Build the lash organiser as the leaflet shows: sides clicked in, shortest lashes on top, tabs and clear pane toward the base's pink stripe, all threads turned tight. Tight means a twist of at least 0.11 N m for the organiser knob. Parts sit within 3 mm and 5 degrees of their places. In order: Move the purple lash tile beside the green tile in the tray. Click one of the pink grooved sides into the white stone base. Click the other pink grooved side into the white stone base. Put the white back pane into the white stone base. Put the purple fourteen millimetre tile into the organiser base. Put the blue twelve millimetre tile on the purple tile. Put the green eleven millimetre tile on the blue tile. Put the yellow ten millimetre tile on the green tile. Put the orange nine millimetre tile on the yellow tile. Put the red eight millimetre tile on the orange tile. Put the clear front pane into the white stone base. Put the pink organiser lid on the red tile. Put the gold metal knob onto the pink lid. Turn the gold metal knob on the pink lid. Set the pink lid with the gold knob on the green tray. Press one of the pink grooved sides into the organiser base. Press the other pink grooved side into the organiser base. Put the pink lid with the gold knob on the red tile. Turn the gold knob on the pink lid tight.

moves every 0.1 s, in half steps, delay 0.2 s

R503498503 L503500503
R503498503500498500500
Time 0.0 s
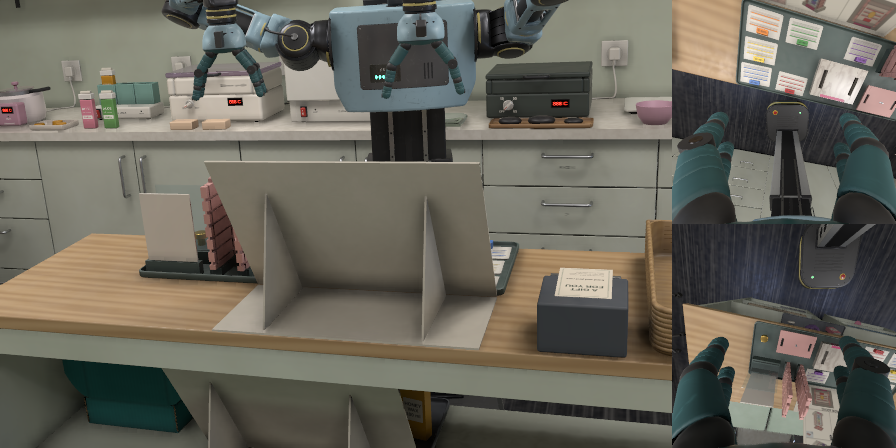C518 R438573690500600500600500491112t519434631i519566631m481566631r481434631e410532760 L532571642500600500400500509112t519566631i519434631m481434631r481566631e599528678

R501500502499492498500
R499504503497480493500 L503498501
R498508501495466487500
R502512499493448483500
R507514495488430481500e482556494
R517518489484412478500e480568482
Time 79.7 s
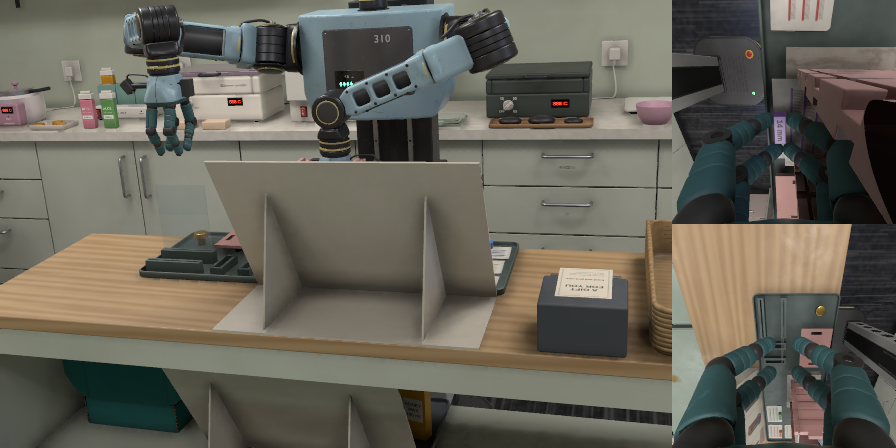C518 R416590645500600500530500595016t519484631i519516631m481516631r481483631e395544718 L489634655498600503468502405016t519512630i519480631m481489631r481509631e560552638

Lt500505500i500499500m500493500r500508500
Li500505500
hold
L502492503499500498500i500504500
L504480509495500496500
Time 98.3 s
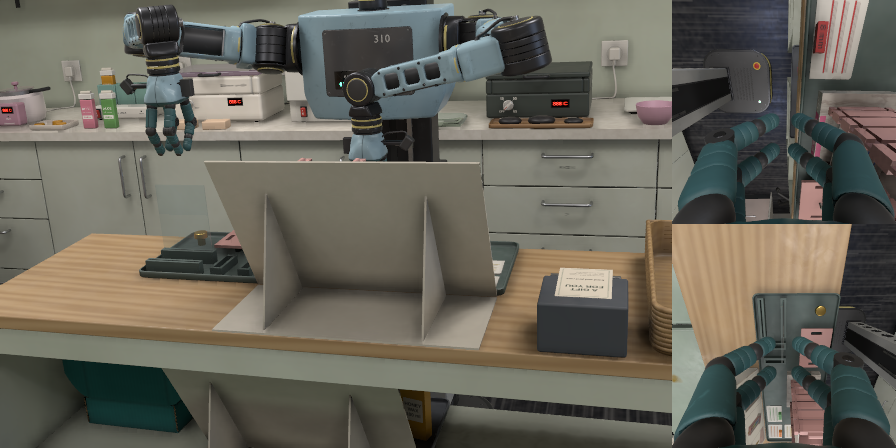C518 R416590645500600500530500595016t519484631i519516631m481516631r481483631e395544718 L511627663499600499469499405018t519518630i519484630m481484630r481516630e584554639

L529508379
L508512367499498498500
L497514365
L488514366
L481516371498498501500e461508486
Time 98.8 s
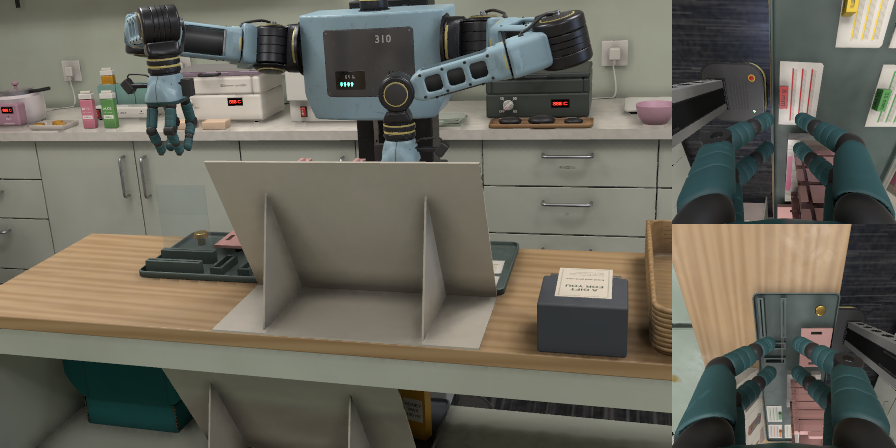C518 R416590645500600500530500595016t519484631i519516631m481516631r481483631e395544718 L520628637500600500471500404021t519519631i519481631m481481631r481519631e594555641

L476516384498498501500
L474516398
L476514419
L479512439
L487506465
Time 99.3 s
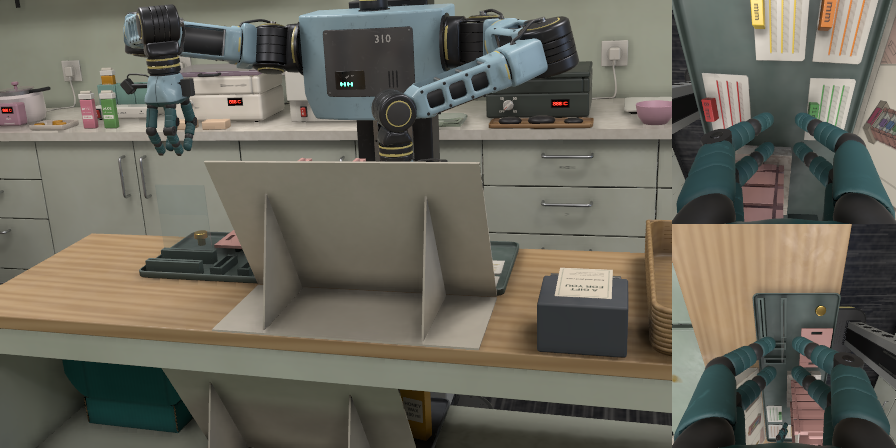C518 R416590645500600500530500595016t519484631i519516631m481516631r481483631e395544718 L516632615500600501472501404021t519519631i519481631m481481631r481519631e585557639

L496502483
L501500494498498501500
hold
L501500502
hold
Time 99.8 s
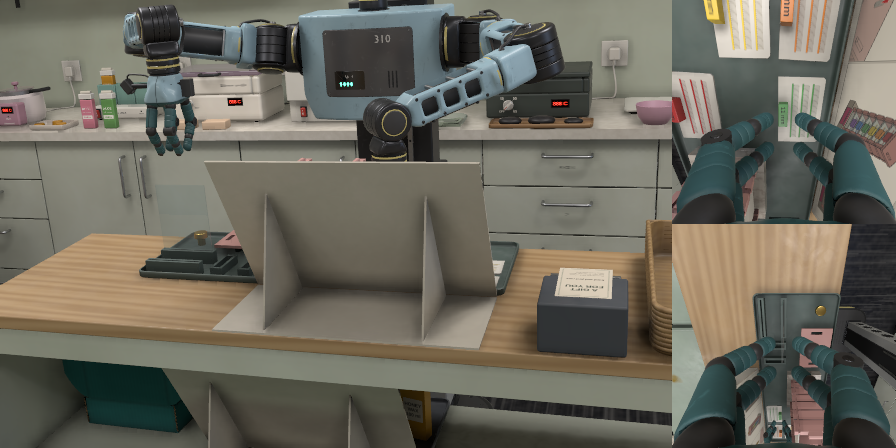C518 R416590645500600500530500595016t519484631i519516631m481516631r481483631e395544718 L513633608500600500473500404021t519519631i519481631m481481631r481519631e582558638

hold
L502514503
L502530503
L502544503500502500500
L502546503
L501538504
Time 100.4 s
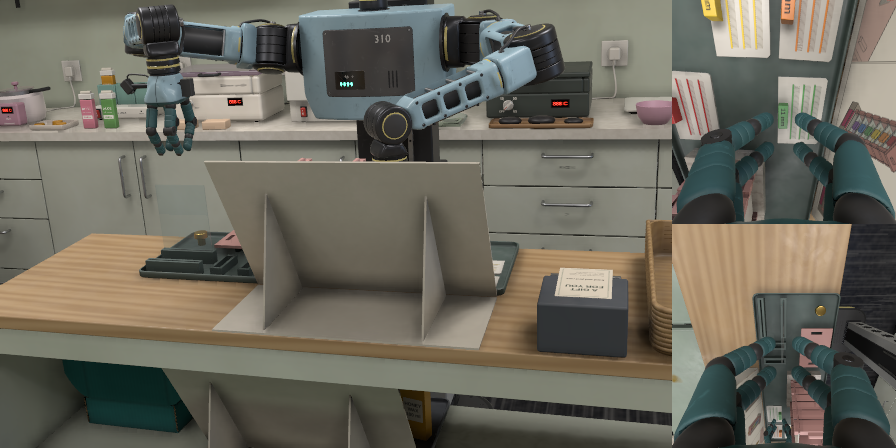C518 R416590645500600500530500595016t519484631i519516631m481516631r481483631e395544718 L513636608500600500473500404021t519519631i519481631m481481631r481519631e581560638

L500526503
L501514502
hold
hold
hold
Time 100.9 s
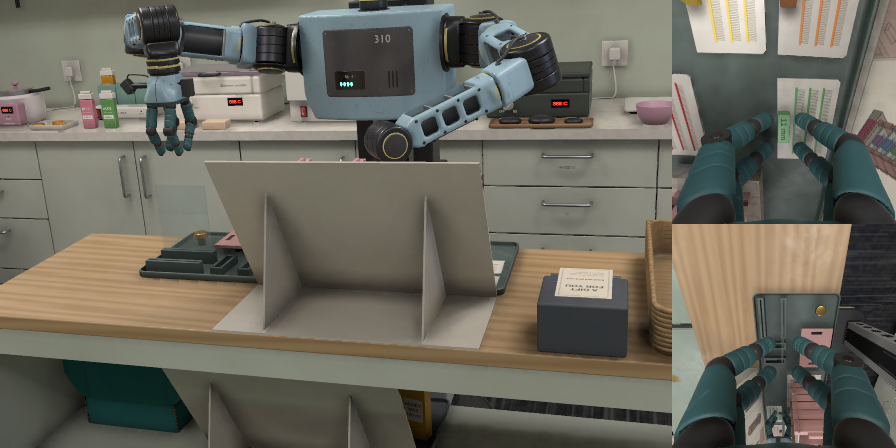C518 R416590645500600500530500595016t519484631i519516631m481516631r481483631e395544718 L513643609500600500472500404021t519519631i519481631m481481631r481518631e580563638

Lt500496500i500504500m500505500r500496500
hold
Lt500495500i500504500r500496500
Lt500495500i500504500m500505500r500496500
Li500504500m500505500r500496500
Lt500495500i500505500m500505500r500496500
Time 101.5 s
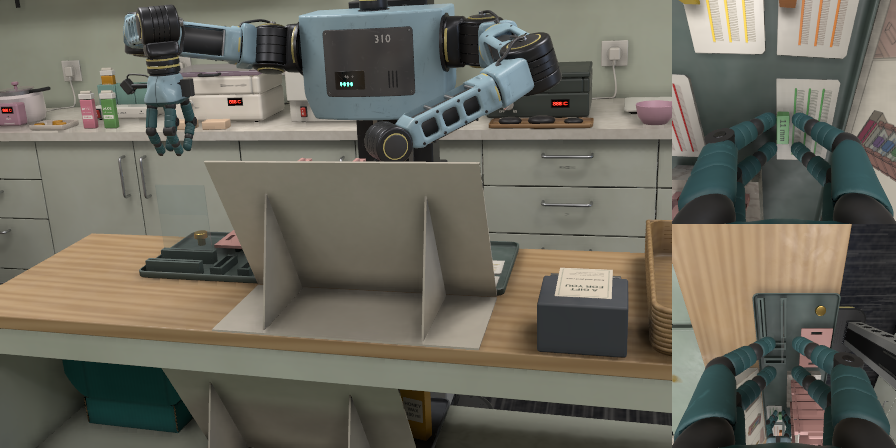C518 R416590645500600500530500595016t519484631i519516631m481516631r481483631e395544718 L513643608500600500472500404013t519514631i519485631m481486631r481515631e580563638

Lt500501500i500499500m500505500r500496500
Lt500501500m500505500r500496500
Lm500505500r500496500
Lm500504500r500496500
Lm500499500r500496500
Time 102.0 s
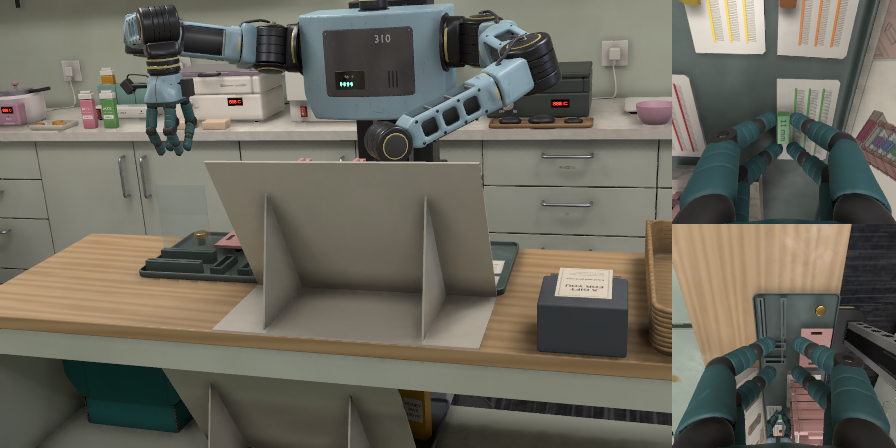C518 R416590645500600500530500595016t519484631i519516631m481516631r481483631e395544718 L513643608500600500472500404012t519513631i519485631m481493631r481509631e580563638

Lt500495499i500507498m500507497r500494498
Lt500494498i500509497m500509496r500493497
Lt500494497i500510496m500511495r500493496
L503490508t500493497i500510496m500512495r500492496
L506472515498502501500i500511496m500512494r500491495
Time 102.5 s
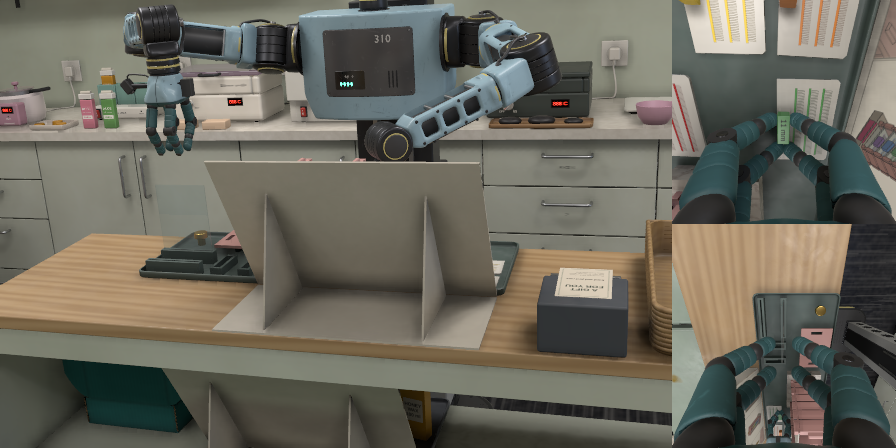C518 R416590645500600500530500595016t519484631i519516631m481516631r481483631e395544718 L513643609500600500472500404009t519512631i519487631m481493631r481506631e580563638

L512458541497502500500t500492497i500512496m500513494r500490495
L519458572497504500500t500491497i500513495m500514493r500488494
Re502498496 L530464601497504500500t500490496i500514494m500515492r500487493e551470513
L534468620498504501500i500515493m500516492r500486493
L538470630500504500500t500489495i500517492m500517491r500485492
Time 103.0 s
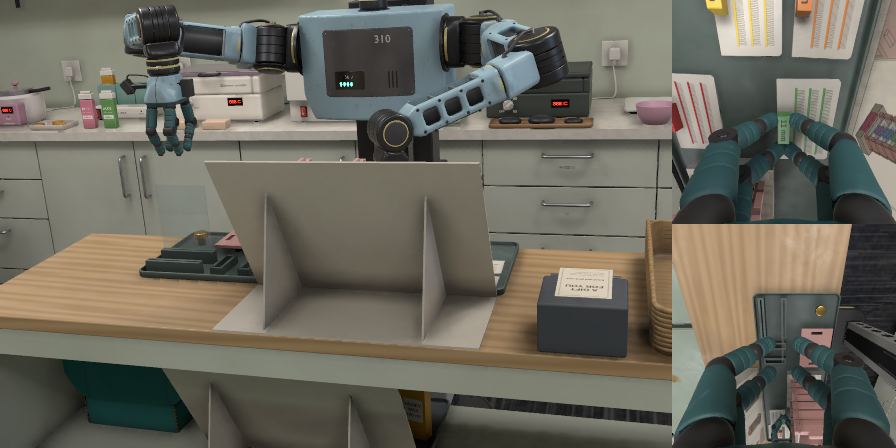C518 R416590645500600500530500595016t519484631i519516631m481516631r481483631e395544718 L515637616500600498471498404008t519512630i519487631m481495631r481506630e587558639

L542470635500506500500t500488495i500518492m500518490r500484491
L542474635499506498500i500519491m500519489r500482490
L540476636499506498500t500487494i500520490m500520488
L511478630497506500500t500486494i500521490m500521488r500480489e492492499
L468480616497506500500i500522489m500522487r500479488e437488476
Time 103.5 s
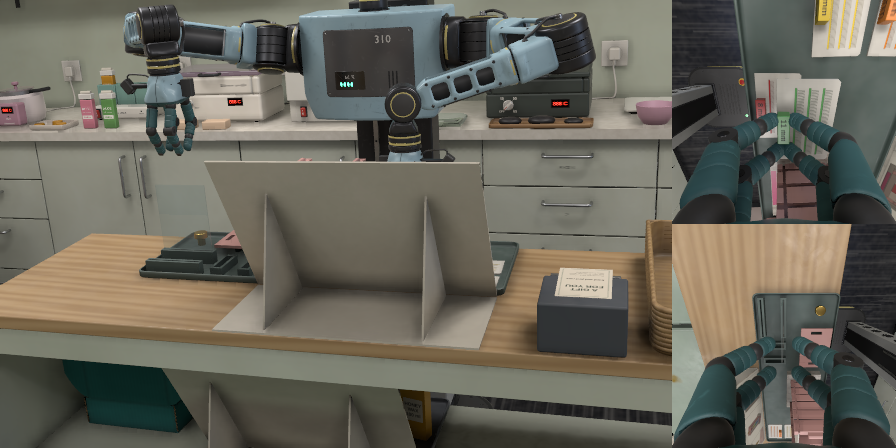C518 R416590645500600500530500595016t519484631i519516631m481516631r481483631e395544718 L525630646499600495467495406007t519511630i519488631m481495631r481506630e599555643

L422484597499506498500t500485493i500524488m500523486r500478487e382490462
L391486578500506500500t500484493i500525487m500524485r500477486e354498464
L382488565500506500500t500483492i500526486m500525484r500476485e352502475
L387488556498506501500t500483491i500527485m500526483r500475484e363502490
L407490539t500482491i500528484m500527482r500474483e390502500
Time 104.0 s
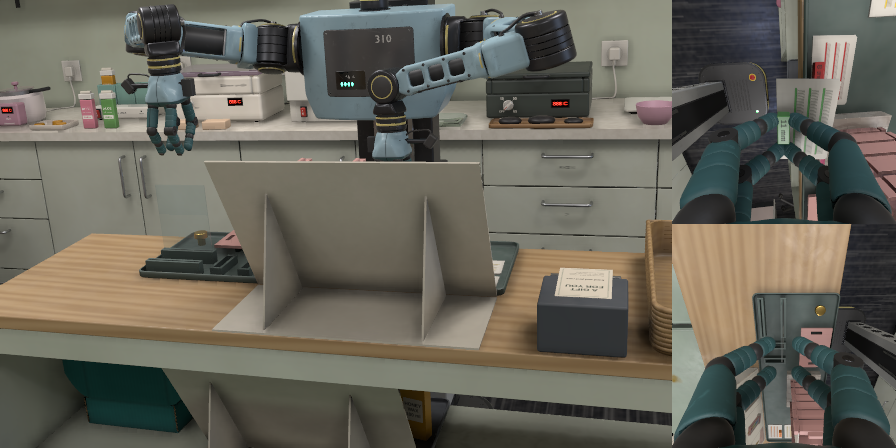C518 R416590645500600500530500595016t519484631i519516631m481516631r481483631e395544718 L512627665500600493463493407007t519511630i519488631m481495630r481506630e576553637

L430492516t500481490i500529483m500528481r500473482
L454492498i500530482m500529480r500472481
L478496493t500480490i500531481m500530479
L492498496500502503500t500480489i500532480m500531478r500470479
Lt500479489i500533479m500532477
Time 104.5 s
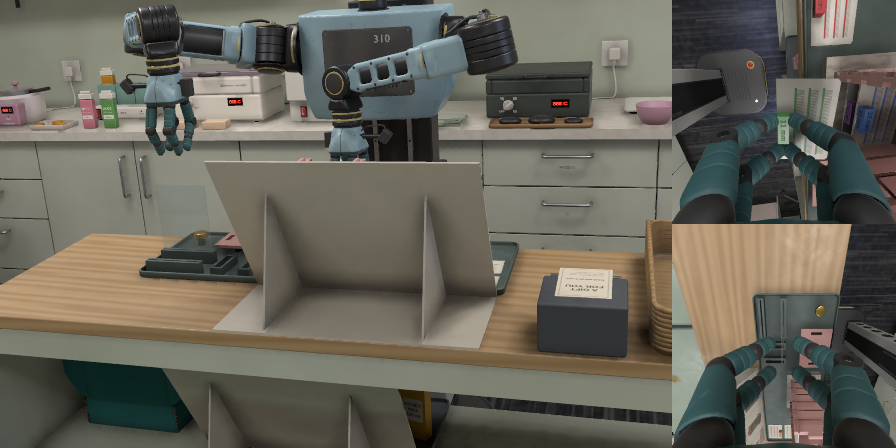C518 R416590645500600500530500595016t519484631i519516631m481516631r481483631e395544718 L495625670500600492461493408007t519511630i519488631m481496630r481506630e560553638

Lt500478488i500534478m500532476r500469477
Li500535476m500533474r500468476
Lt499477487m500534474r500467475
hold
hold
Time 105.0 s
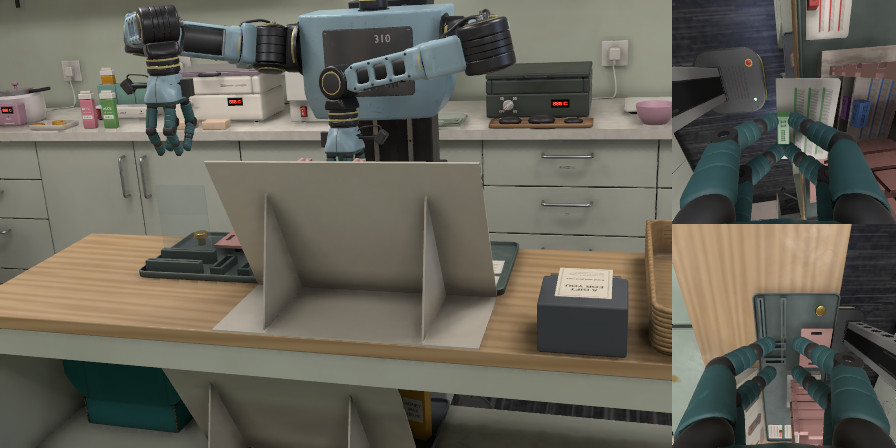C518 R416590645500600500530500595016t519484631i519516631m481516631r481483631e395544718 L494625670499600492460492409006t519511630i519488630m481496630r481505630e560554638

L501498492498500504500
L500496483497500507500
L498494477
L497496478
L502498482
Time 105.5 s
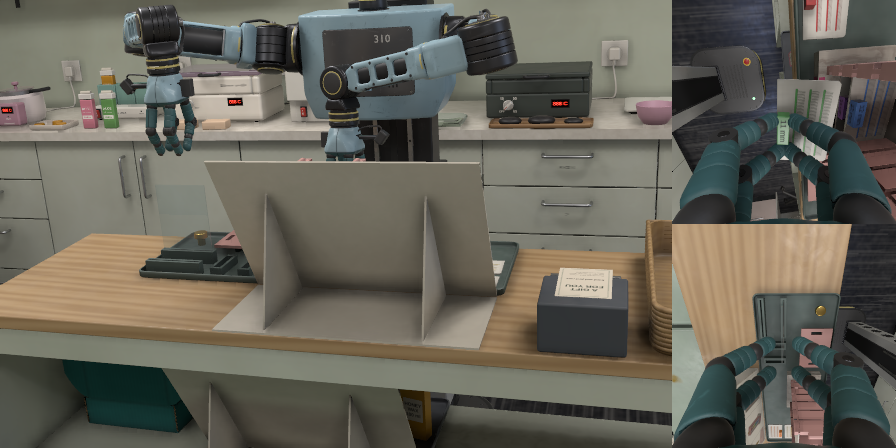C518 R416590645500600500530500595016t519484631i519516631m481516631r481483631e395544718 L494624667496600491461490409006t518510630i519488630m481496630r481505630e562553638

L506498488
L506498491501498502500
L501498492501494502500
L494500492501488502500
L489500491498486501500
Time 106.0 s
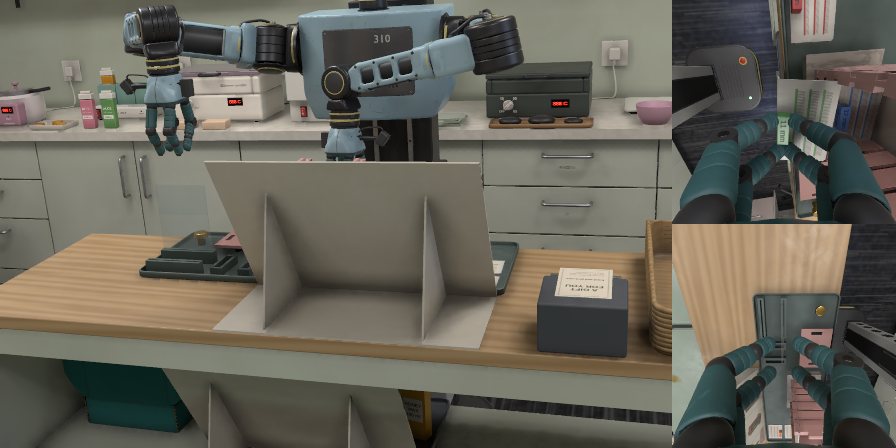C518 R416590645500600500530500595016t519484631i519516631m481516631r481483631e395544718 L494624664495600491461490408006t518510630i519488630m481496630r481505630e564553637

L490502493498488501500
L492502496
L497500495
L499498491501500502500
L498492487509500499500
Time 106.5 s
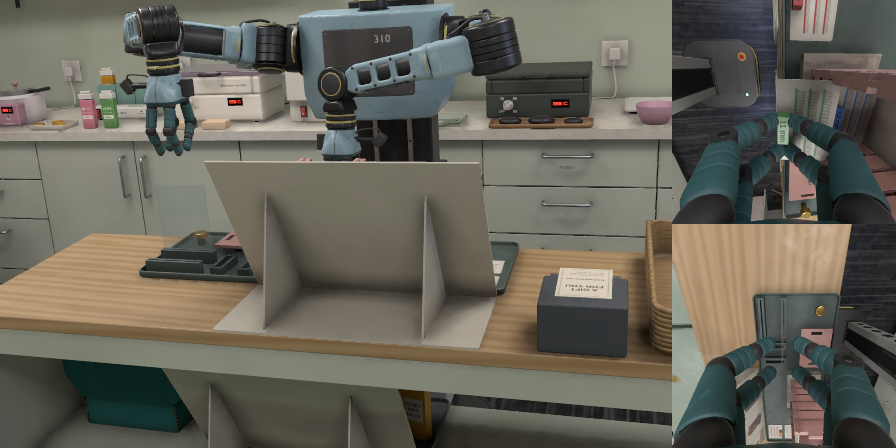C518 R416590645500600500530500595016t519484631i519516631m481516631r481483631e395544718 L492625662496599491468490406006t518510630i519488631m481496630r481505630e563554638

L496490483515500497500
L496490488515500497500
hold
hold
hold
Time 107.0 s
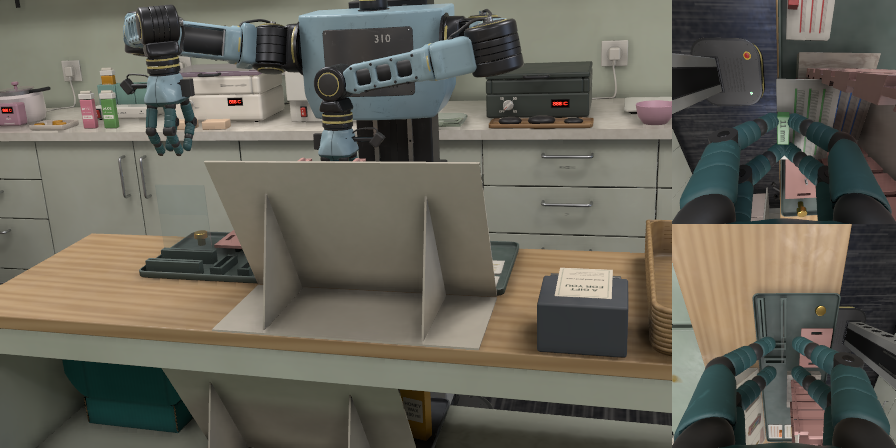C518 R416590645500600500530500595016t519484631i519516631m481516631r481483631e395544718 L491623659497600499469498405006t518510630i519488630m481496630r481505630e564555637

hold
hold
Lt501478488
hold
Li499536476
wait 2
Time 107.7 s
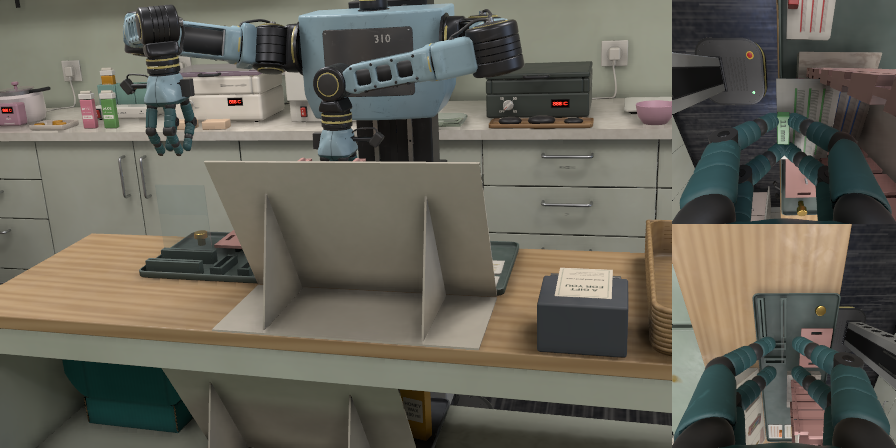C518 R416590645500600500530500595016t519484631i519516631m481516631r481483631e395544718 L491623660497600499468498405006t519510630i519488630m481496630r481505630e564555637

L500498493503500498500
L498496487505500497500
L495496479
L494498477
hold
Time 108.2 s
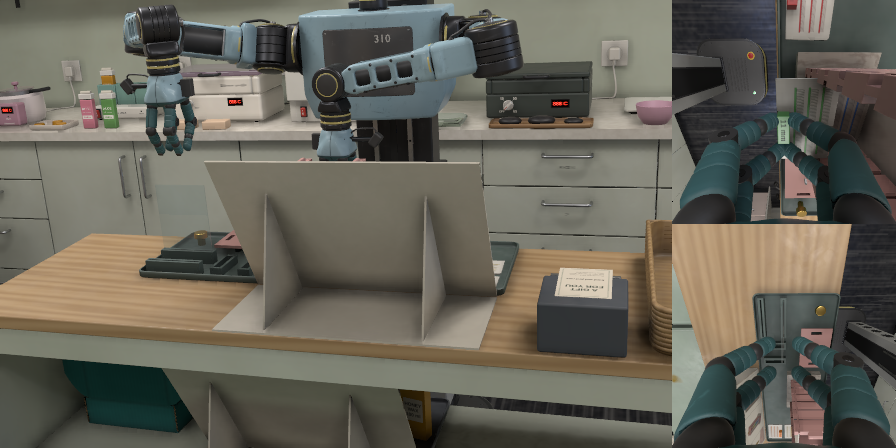C518 R416590645500600500530500595016t519484631i519516631m481516631r481483631e395544718 L490623658499600501468500405006t519510630i519488630m481496630r481505630e564555637

L500498493
hold
hold
L503500500499500498500
hold
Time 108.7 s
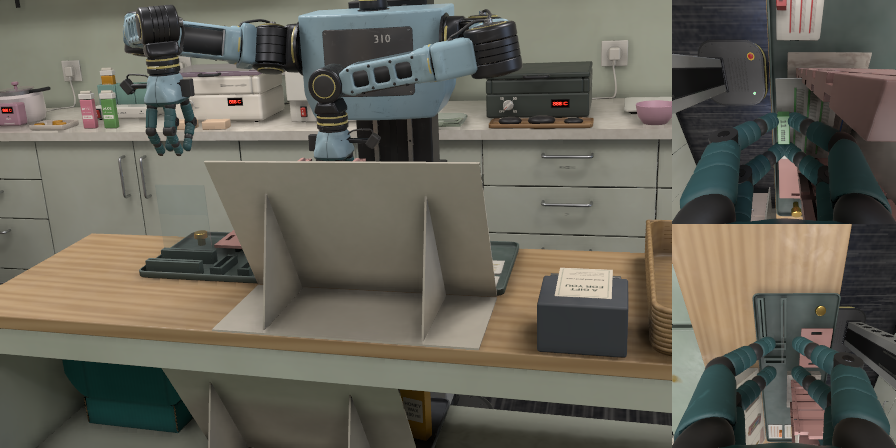C518 R416590645500600500530500595016t519484631i519516631m481516631r481483631e395544718 L489623655499600501468501405006t519510630i519488630m481496630r481505630e564555637

hold
Lt499483492i500529483m500527482r500474483
Lt500494497i500511495m500510495r500490495
Lt500501500i500499500m500499500r500501500
Lt500503500i500497500m500497500r500503500
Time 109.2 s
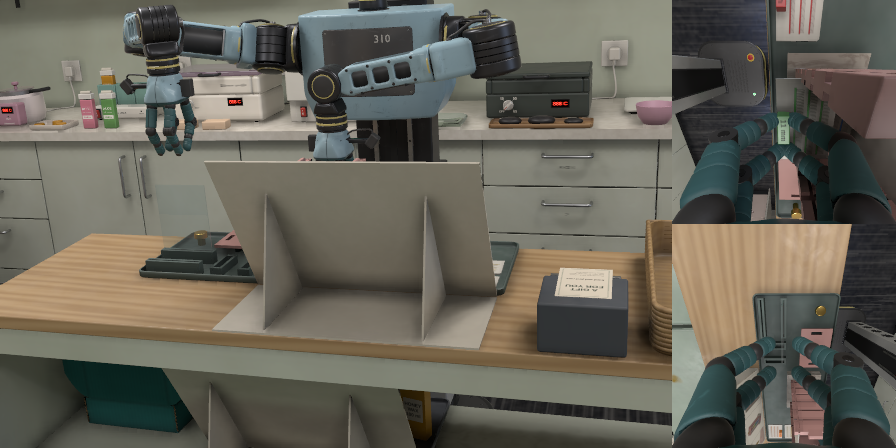C518 R416590645500600500530500595016t519484631i519516631m481516631r481483631e395544718 L489623655500600501468501405007t519511630i519488631m481496630r481506630e563555637

Lt500504500i500495500m500495500r500505500
Lt500512500i500489500m500485500r500513500
Lm500485500r500513501
Lt500506501i500495500r500511501
hold
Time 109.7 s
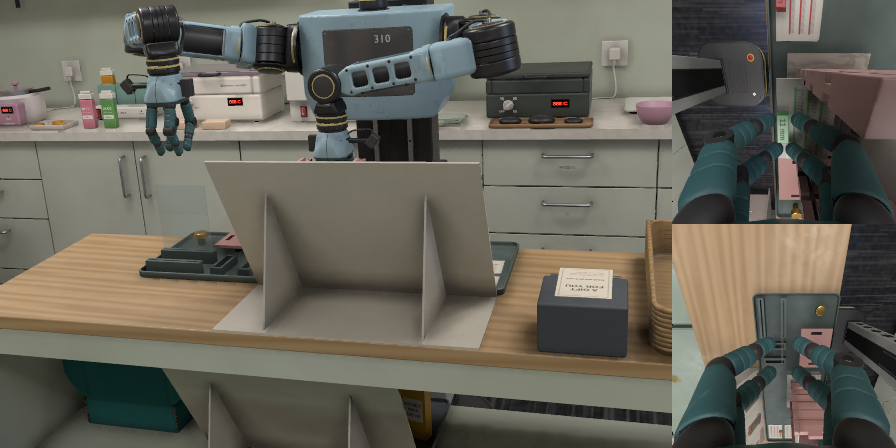C518 R416590645500600500530500595016t519484631i519516631m481516631r481483631e395544718 L489623655500600501468501405027t519522630i519478631m481484631r481516631e563555637

hold
L502496503
L502486503
L506474508497500500500
L513474522
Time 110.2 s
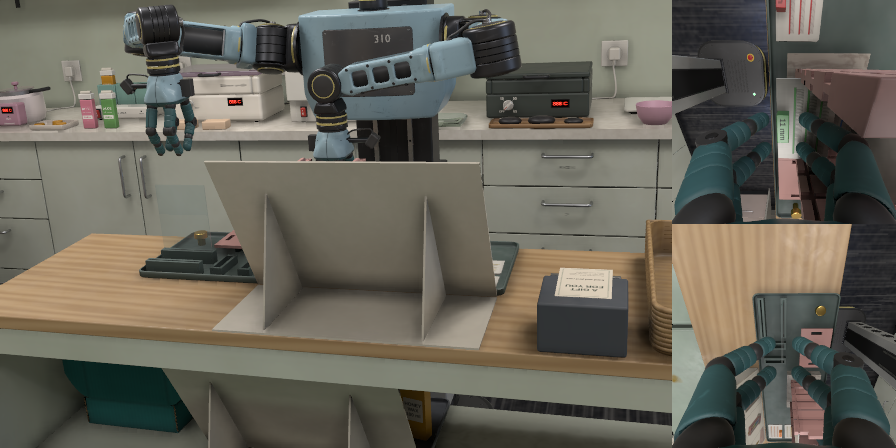C518 R416590645500600500530500595016t519484631i519516631m481516631r481483631e395544718 L489622656500600501468501405029t519523631i519477631m481478631r481522631e563555637

L523482540
L529494551
L530504552
L522518538
L512528521502500499500
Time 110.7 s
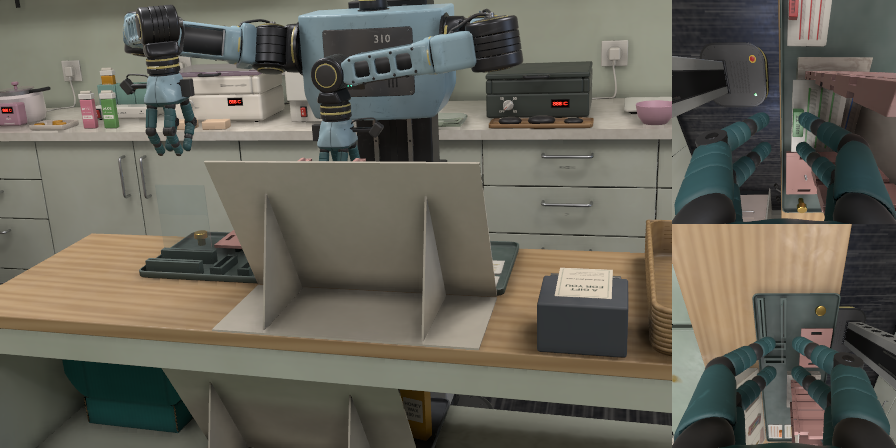C518 R416590645500600500530500595016t519484631i519516631m481516631r481483631e395544718 L493619662500600499468499405029t519523631i519477631m481478631r481522631e565553637

L502524496
L494514475
L489504461
L489500457
L488498459
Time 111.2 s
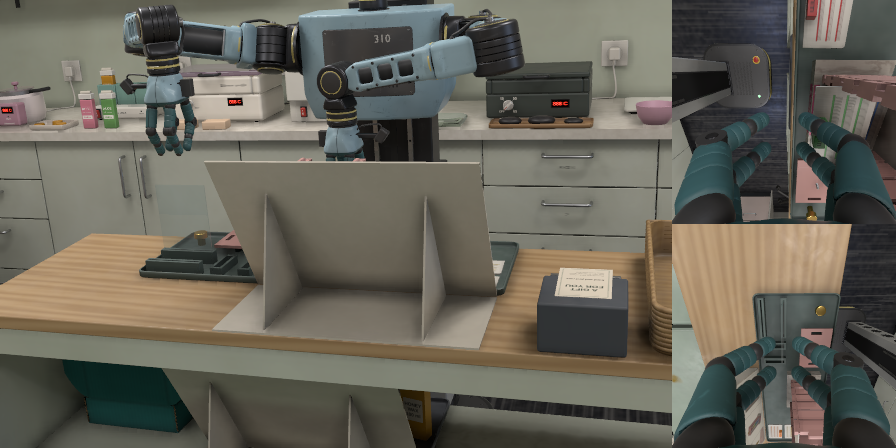C518 R416590645500600500530500595016t519484631i519516631m481516631r481483631e395544718 L494623663501600500468500405029t519522631i519477631m481478631r481522631e565555637

L491498467
L496500481
hold
L502500499
L503498500
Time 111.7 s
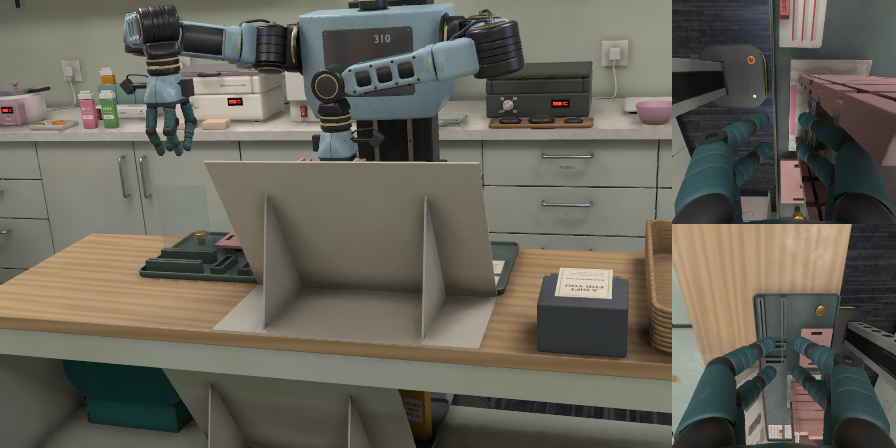C518 R416590645500600500530500595016t519484631i519516631m481516631r481483631e395544718 L491623655501600500468500405029t519522631i519477631m481478631r481522631e564555637

hold
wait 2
L512496521t500497499i500503499m500503499r500496499e503492500
L525494541t500489496i500516495m500516495r500483494e510486500
L550494560t500496499i500505499m500505499r500495499e529486499
L574494563t500490497i500515495m500515495r500485495e549490500
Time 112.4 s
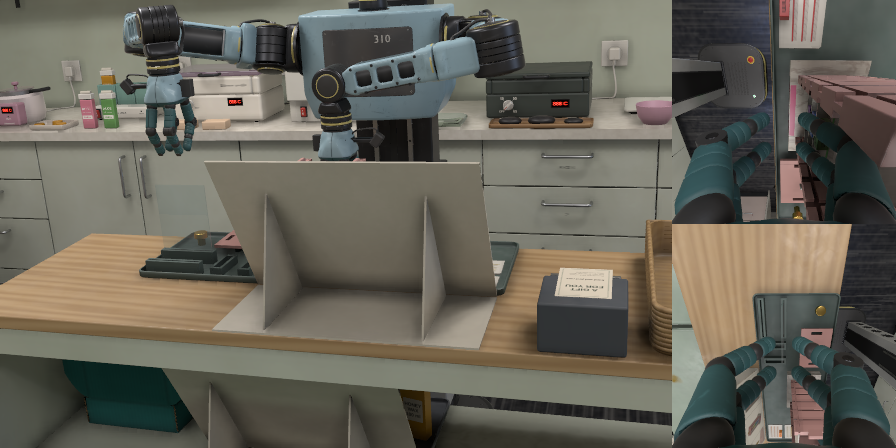C518 R416590645500600500530500595016t519484631i519516631m481516631r481483631e395544718 L493623658500600500468500405022t519519630i519481630m481481630r481518630e565554637

L600498547500498500500t500504503i500495503m500494503r500507503
L616502518t500504502
L614508470502498499500
L603512431
L591516403i500498500
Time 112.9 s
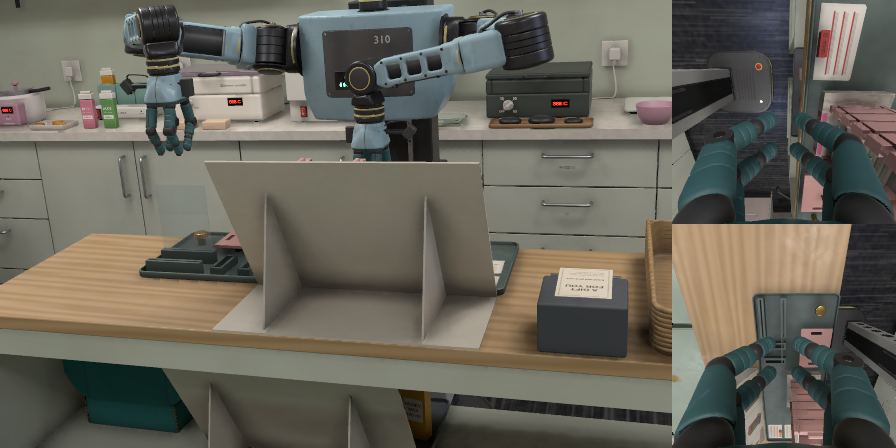C518 R416590645500600500530500595016t519484631i519516631m481516631r481483631e395544718 L515623663499600499470499405020t519519631i519482631m481482631r481518631e583553638

L585516392500498497500
L583518389
L582518388499498498500
L583522389e557506535
L583524392
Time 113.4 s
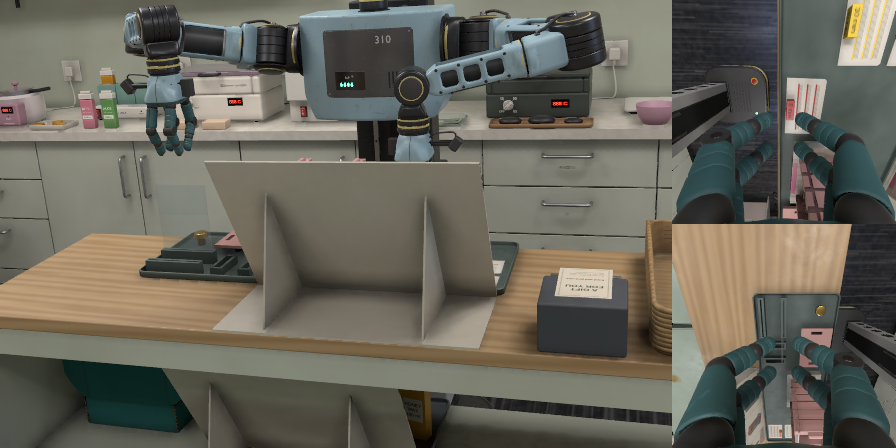C518 R416590645500600500530500595016t519484631i519516631m481516631r481483631e395544718 L532627640500600501470501404022t519519631i519481631m481481631r481519631e606556647

L577524401497498500500
L569524414
L554520432
L542516448
L527510469
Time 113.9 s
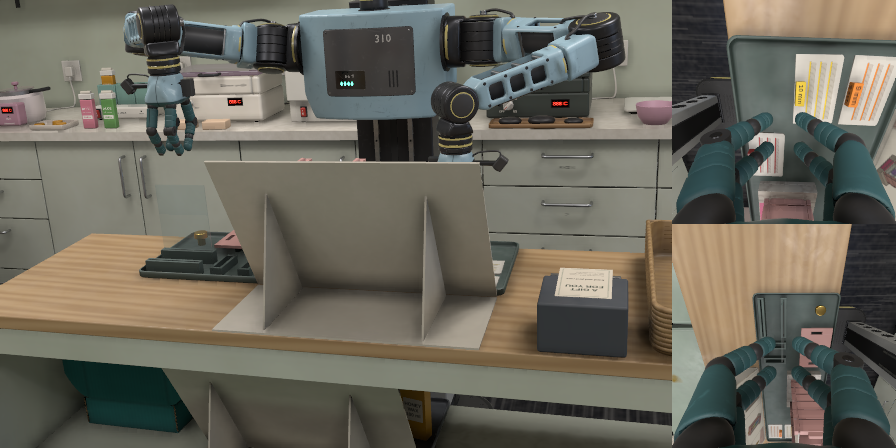C518 R416590645500600500530500595016t519484631i519516631m481516631r481483631e395544718 L547632620500600501471500404022t519519631i519481631m481481631r481519631e614557652

hold
hold
hold
hold
hold
hold
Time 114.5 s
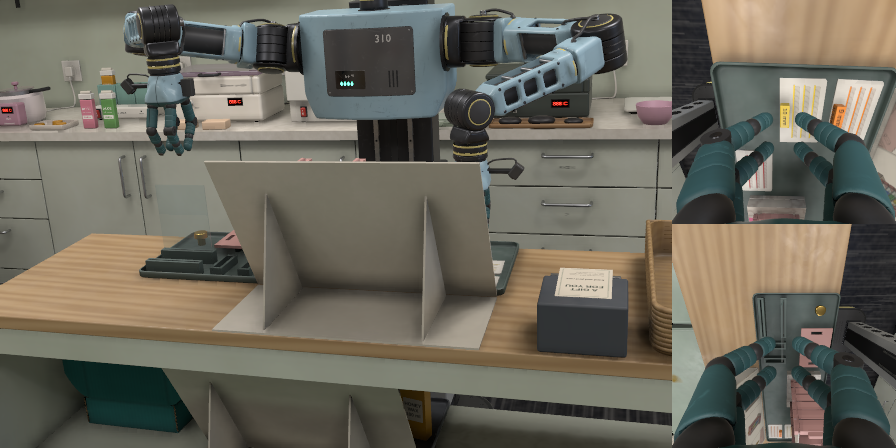C518 R416590645500600500530500595016t519484631i519516631m481516631r481483631e395544718 L549633617500600500471500404022t519519631i519481631m481481631r481519631e614558653

L500514503
L498530501
L497544502
L497546502
L500538503
L501528502500500500500
hold
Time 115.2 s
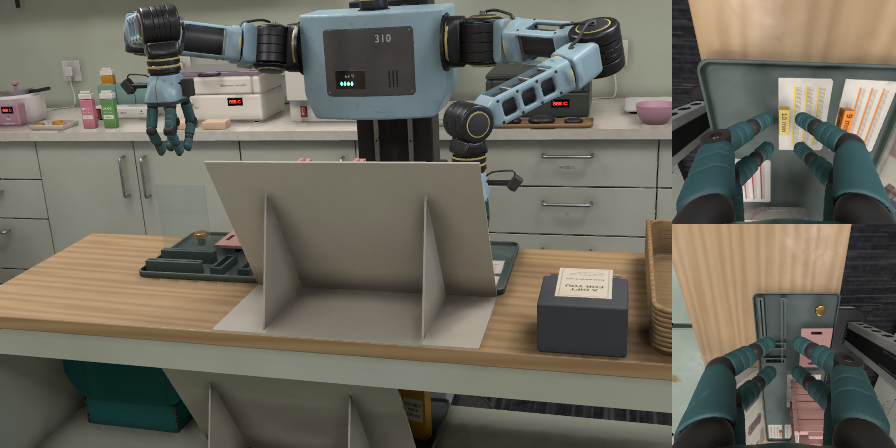C518 R416590645500600500530500595016t519484631i519516631m481516631r481483631e395544718 L548640617500600500471500404022t519519631i519481631m481481631r481519631e612560651

L500506503
hold
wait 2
Lt500495500i500505500m500506500r500495500
hold
Lt500495500m500506500r500495500
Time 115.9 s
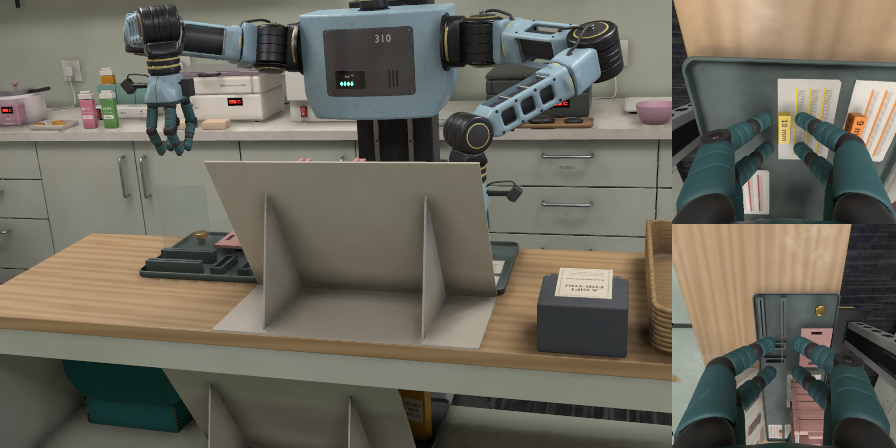C518 R416590645500600500530500595016t519484631i519516631m481516631r481483631e395544718 L548643617500600500471500404022t519519631i519481631m481481631r481519631e612561651

Lt499495500i500505500m500506500r500494500
Lt499495500i500505500m500506500r500495500
Lt499500500m500506500r500495500
Li500499500m500506500r500494500
Li500499500m500505500r500495500
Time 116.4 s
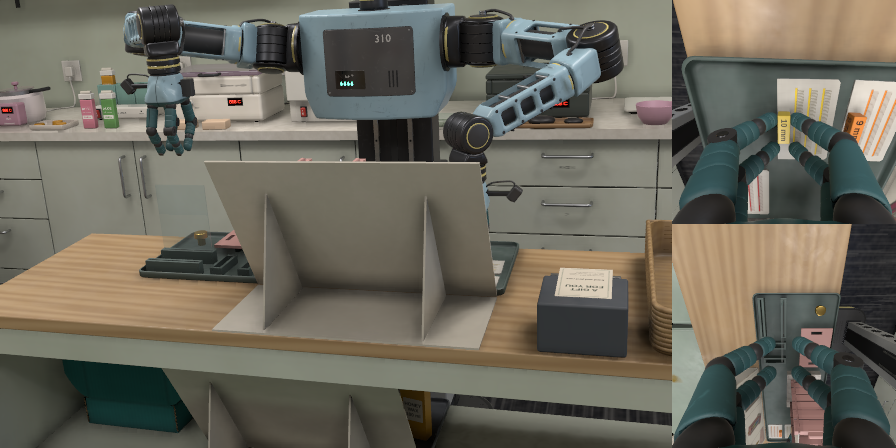C518 R416590645500600500530500595016t519484631i519516631m481516631r481483631e395544718 L548643617500600500471500404010t518513632i519486631m481490631r481512631e612561651

Lr500495500
Lt500490496i500516494m500513493r500487494
Lt501480490i500529484m500526482r500475483
Lt501474485i500538474m500535471r500466473
L500496503i500536475m500534473r500467474
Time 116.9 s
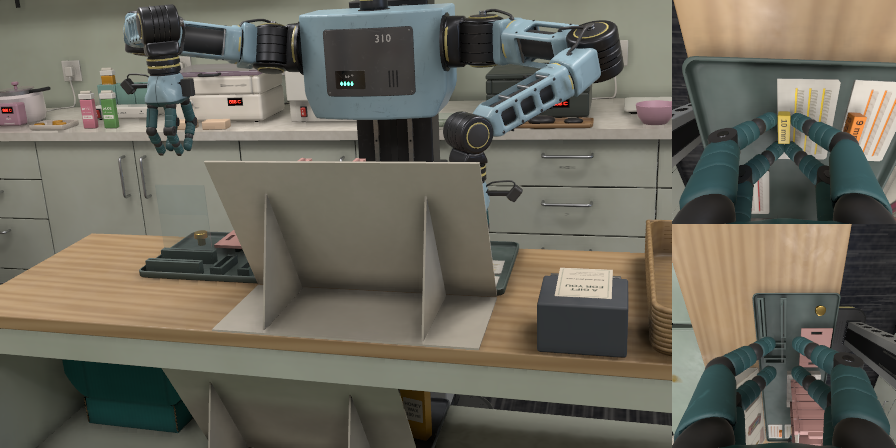C518 R416590645500600500530500595016t519484631i519516631m481516631r481483631e395544718 L548643617500600500471500404007t518512631i519489631m481495631r481506631e612561651

L496480508m500533474r500468475
L490462520t500477487
L474456546497502500500e500482497
L458460572497504500500e491484494
L441464593497506500500e484484487
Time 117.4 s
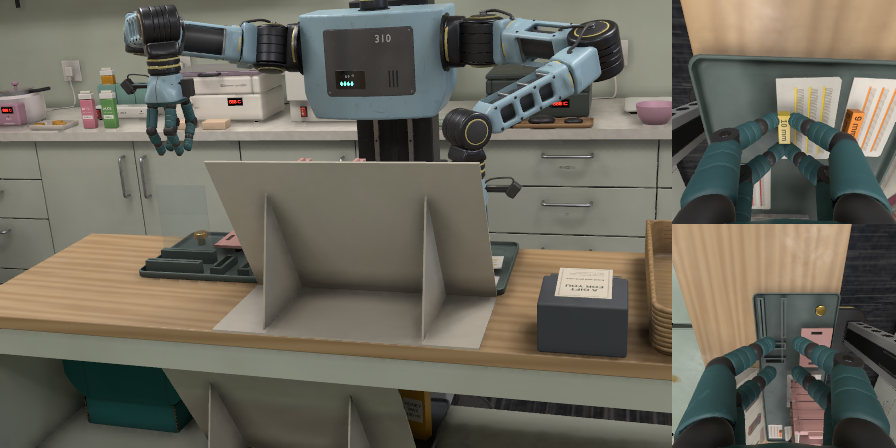C518 R416590645500600500530500595016t519484631i519516631m481516631r481483631e395544718 L547639619500600500471500404006t519511630i519489631m481496630r481505630e613560652

L434466604498506501500
L430466609498506501500
L430466612498504501500
L431464613498504501500
L428464613498506501500
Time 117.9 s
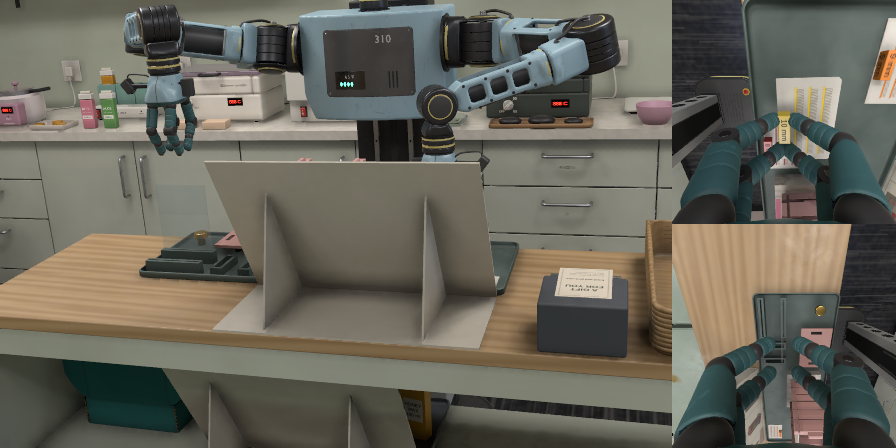C518 R416590645500600500530500595016t519484631i519516631m481516631r481483631e395544718 L534631639500600497468497405006t519511630i519489631m481496630r481505630e607557648

L422466607498506501500e400480456
L414468600498506501500
L402470587497506502500
L395472573497506502500
L393476557
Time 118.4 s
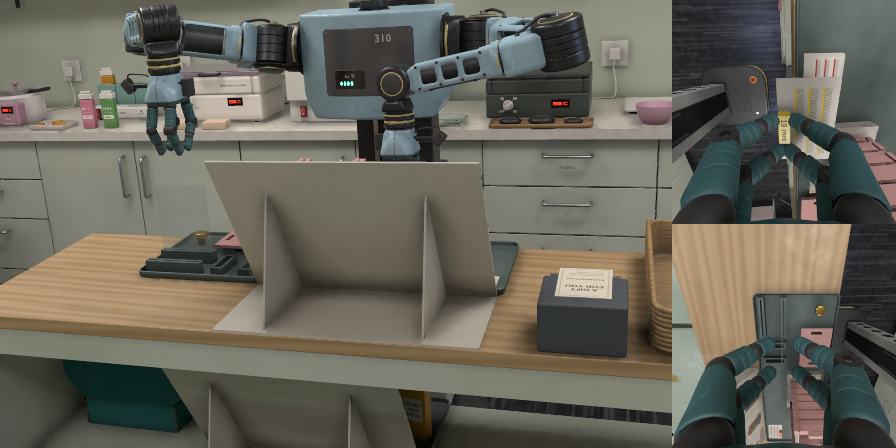C518 R416590645500600500530500595016t519484631i519516631m481516631r481483631e395543718 L518624662500600494464495407006t519511630i519489631m481496630r481505630e585553639

L403480542498504501500
L422484519t499477488i501536475
L446488497i501536475
L470492489i501536474
Li501536474
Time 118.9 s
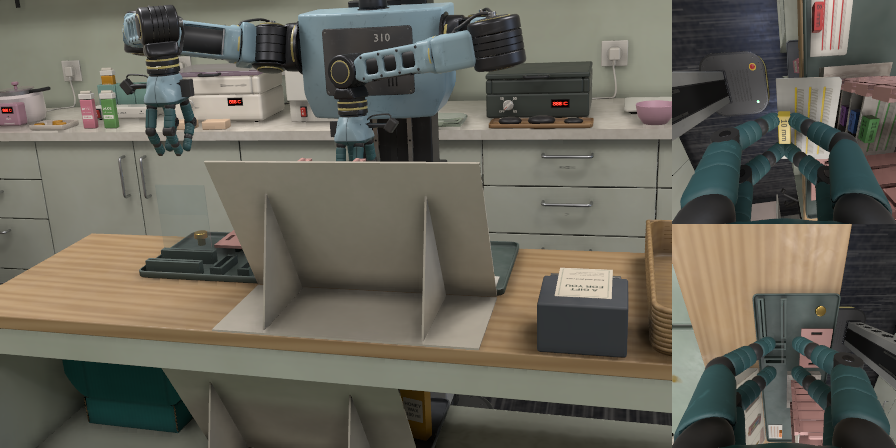C518 R415590645500600500530500595016t519484631i519516631m481516631r481483631e395543718 L497619671500600492461493408006t519511630i519489631m481496630r481505630e562552638

Li501536474
Li501536475
L501500502i501536475
Li501536475
Li501536474
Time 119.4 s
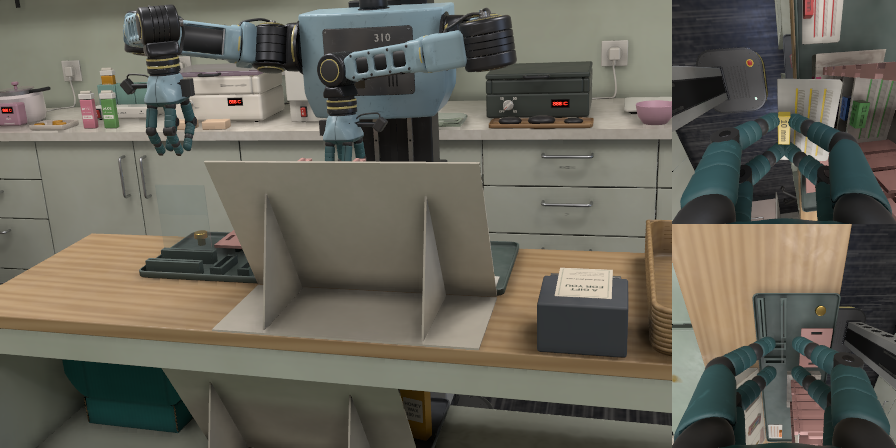C518 R416590645500600500530500595016t519484631i519516631m481516631r481483631e395543718 L494619670499600492461492408006t518511630i519489631m481496630r481505630e561552638

Li501536474
Li501536474
Li501536474
Li501536474
L503498500i501536474
L501496492501502502500i501536474
L502496482502502503500i501536474
L499496478i501536474
L499496478i501536474
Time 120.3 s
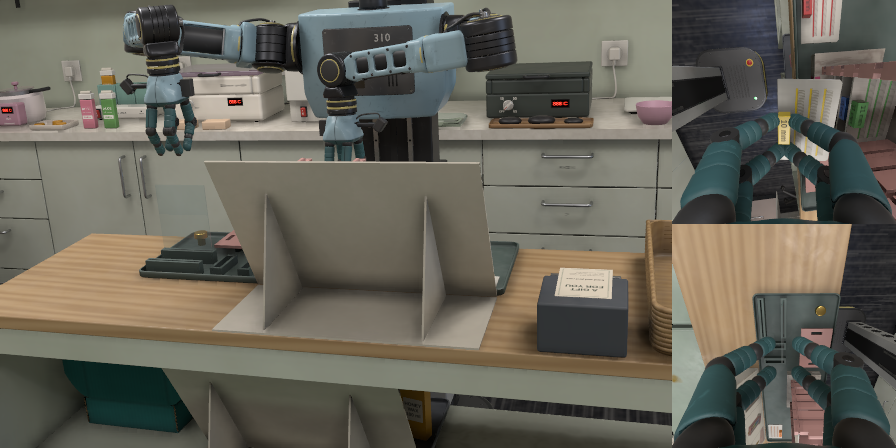C518 R416590645500600500530500595016t519484631i519516631m481516631r481483631e395543718 L494619668498600493460493408006t518511630i519489631m481496630r481505630e562553638

L503496483i501536474
L506498488i501536474
L506498491500498500500i501536474
L500498490500492500500i501536474
L493500490498488501500i501536474
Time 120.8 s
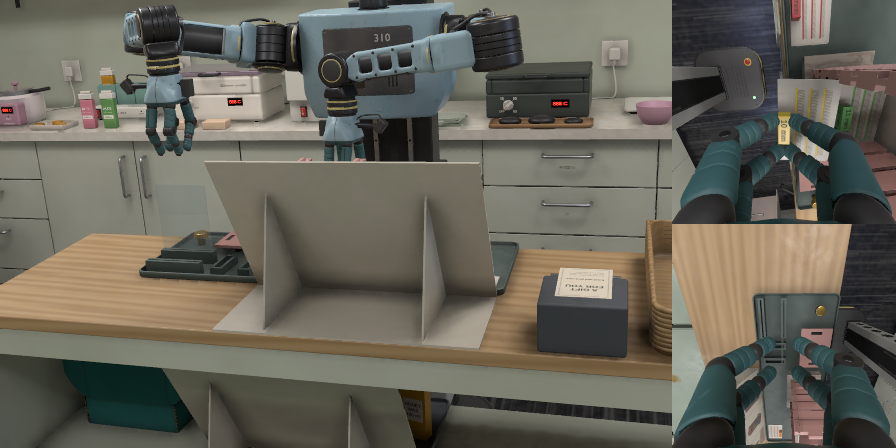C518 R416590645500600500530500595016t519484631i519516631m481516631r481483631e395543718 L494618664498600494461493408006t518511630i519489631m481496630r481505630e565553637

L489502491500486503500i501536474
L491502494i501536474
L494502495501494502500i501536474
L497500495i501536474
L499498491i501536474
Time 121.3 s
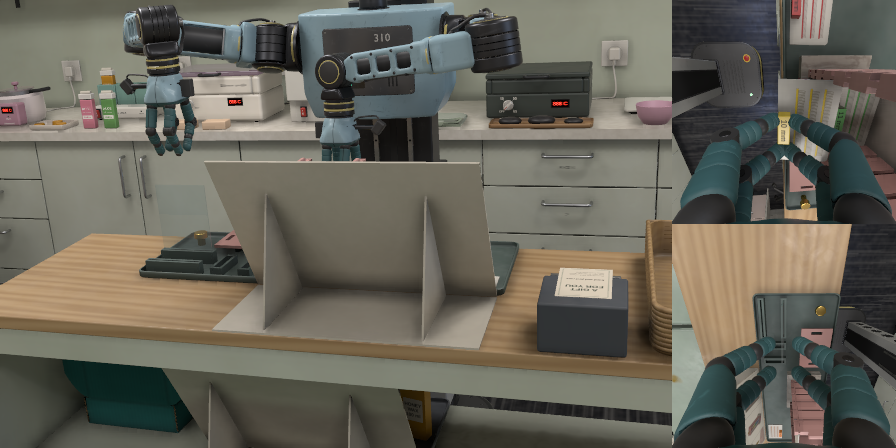C518 R416590645500600500530500595016t519484631i519516631m481516631r481483631e395543718 L492618662497600494468493406006t518511630i519489631m481496630r481505630e564553637

L497494485508500497500i501537474
L496490483514500495500i501537474
L496490488514500495500i501536474
Li501536474
L503496500503500500500i501536474
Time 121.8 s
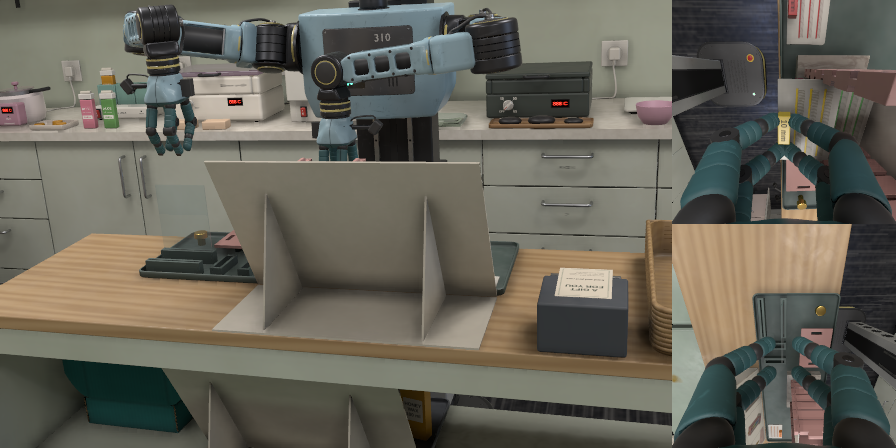C518 R416590645500600500530500595016t519484631i519516631m481516631r481483631e395543718 L491617660500600500468500405006t518511630i519489631m481496630r481505630e564554637

Li501536474
Li501536474
Li501536474
Li501536473
Li501537473
Li501536473
Li501536474
